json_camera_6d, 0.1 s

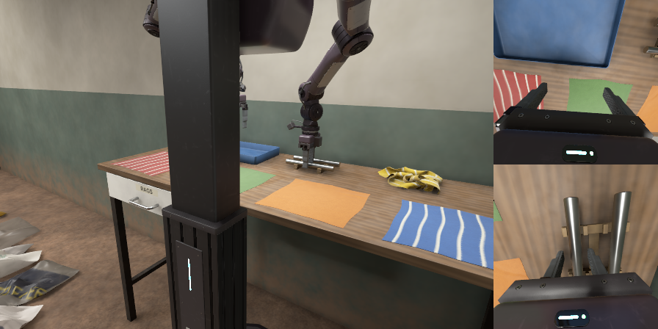R 247 -3 1163, -1 96 28, 56 -23 80, 46. L -60 -171 1218, 0 96 28, 83 16 -53, 110. Base. Camera 1202, 0 -96 -28
{"right": {"position": [0.247, -0.003, 1.163], "rotation": [-0.830, -0.159, 0.535, 0.558, -0.228, 0.798], "gripper": 0.046}, "left": {"position": [-0.060, -0.171, 1.218], "rotation": [0.556, -0.231, 0.798, 0.831, 0.158, -0.533], "gripper": 0.110}, "base": [0.000, 0.000, 0.000]}

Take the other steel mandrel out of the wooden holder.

{"right": {"position": [0.247, -0.003, 1.163], "rotation": [-0.829, -0.159, 0.535, 0.559, -0.228, 0.797], "gripper": 0.006}, "left": {"position": [-0.060, -0.171, 1.218], "rotation": [0.556, -0.232, 0.798, 0.831, 0.159, -0.533], "gripper": 0.110}, "base": [0.000, 0.000, 0.000]}
